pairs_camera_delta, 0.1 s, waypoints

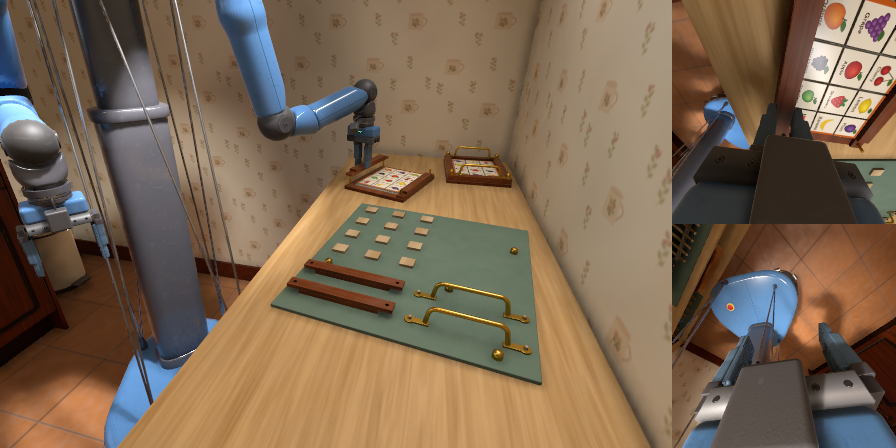R -502 67 710, 0 90 44, -77 28 -57, 94. L 88 -201 1228, 0 90 44, 83 24 -50, 23. Base. Camera 1233, 0 -90 -44

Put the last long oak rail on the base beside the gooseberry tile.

R: position x=+0 y=+0 z=+0 | L: position x=+0 y=+1 z=+3 rotation rx=+0.3 ry=+0.0 rz=+0.0 grip=-10 | base forward=+0 left=+0 turn_left=+0.0
